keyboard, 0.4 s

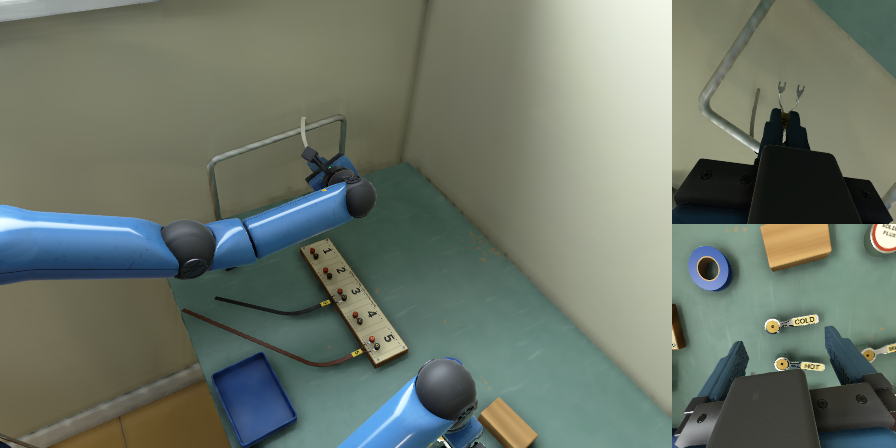R 225 795 334, 25 96 16, 57 -1 -82, 94. L -11 676 881, -35 34 87, -76 43 -48, 9. Camera 888, 3 70 71, 100 -5 0

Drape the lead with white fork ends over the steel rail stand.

L> z37
